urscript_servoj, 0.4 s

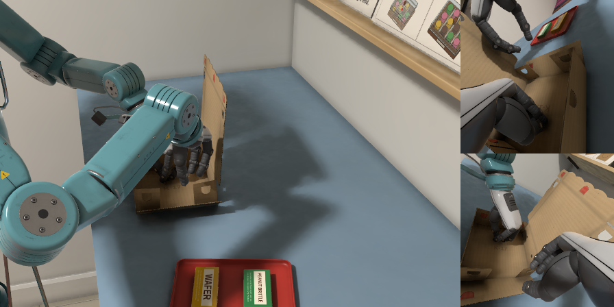R joints 40 37 -40 106 58 -68 -2, 477 -126 901, -6 11 -99, 68 73 4, 23, tips 15 25 124, 21 62 125, 4 64 125. L joints 39 22 -59 100 32 -61 11, 448 13 814, 1 0 -100, -66 75 -1, 0, tips 11 -42 119, 19 -44 123, 4 -47 123. Torso joints 327. Base. Camera 291 -1071 1475, 24 84 -48, 96 -27 0
servoj([0.6959, 0.6398, -0.7017, 1.8534, 1.0174, -1.1789, -0.0328]) # right
rq_move(194) # right
set_thumb([0.015, 0.025, 0.124]) # right
set_index([0.021, 0.062, 0.125]) # right
set_middle([0.004, 0.064, 0.125]) # right
servoj([0.6833, 0.3828, -1.0300, 1.7388, 0.5588, -1.0702, 0.1986]) # left
rq_move(255) # left
set_thumb([0.011, -0.042, 0.119]) # left
set_index([0.019, -0.044, 0.123]) # left
set_middle([0.004, -0.047, 0.123]) # left
set_torso([0.327])
set_base([0.000, 0.000, 0.0000])

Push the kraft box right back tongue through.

servoj([0.5363, 0.6951, -0.5190, 1.7653, 1.2234, -1.0667, 0.1214]) # right
rq_move(200) # right
set_thumb([0.015, 0.029, 0.124]) # right
set_index([0.021, 0.064, 0.126]) # right
servoj([0.6790, 0.3831, -1.0328, 1.7303, 0.5580, -1.0654, 0.1966]) # left
rq_move(252) # left
set_thumb([0.013, -0.032, 0.122]) # left
set_index([0.023, -0.051, 0.126]) # left
set_middle([0.003, -0.051, 0.126]) # left
set_base([0.000, 0.000, 0.0004])
